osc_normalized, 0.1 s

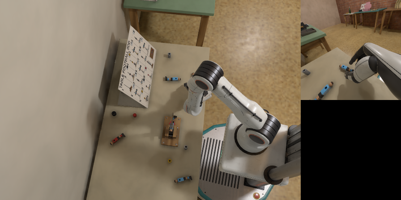R 384 -345 69, 42 -53 -74, -79 -61 -1, 19, tips 22 38 177, 22 95 178, 9 62 105, -14 57 94, -30 55 85. Base. Camera 404 455 1759, 12 -34 -93, -97 -25 -4

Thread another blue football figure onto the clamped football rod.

[-0.021, -0.011, -0.022, -0.004, -0.012, -0.102, 0.72, 0.000, 0.000, 0.000, 0.000, 0.000, 0.000, 0.000, 0.000, 0.000, 0.000, 0.000, 0.000, 0.000, 0.000, 0.000, 0.000, 0.000, 0.000]
